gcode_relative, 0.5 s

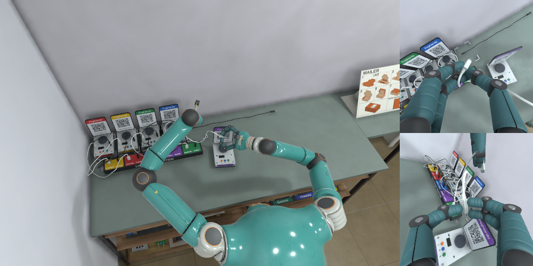R 541 57 291, 65 70 -30, 73 -47 49, 7, tips 0 -15 130, 12 10 131, -12 10 131. L 638 167 337, 60 -17 -78, -50 -85 -19, 0, tips 0 6 145, 12 -11 148, -12 1 144. Base. Camera -212 320 1388, 58 -12 -80, -22 -98 -1

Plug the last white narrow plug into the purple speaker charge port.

T1 G91 G1 X-17.8 Y35.6 Z-16.0 A-10.8 B-1.1 C7.3 S0.0
T2 G91 G1 X14.2 Y65.3 Z-93.8 A15.9 B11.1 C-3.7 S0.0
